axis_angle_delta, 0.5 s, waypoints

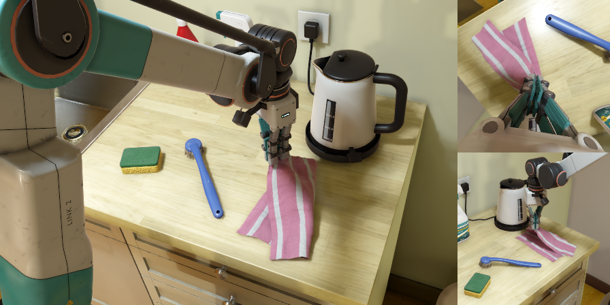R 578 12 1031, 0 0 -100, 42 91 0, 3. Camera -9 -417 1722, 53 51 -68, 61 -78 -11

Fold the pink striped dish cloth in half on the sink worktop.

position: 5.8 1.4 -5.1; rotation: 0.01 0.00 -1.00 16.2; gripper: 0.5
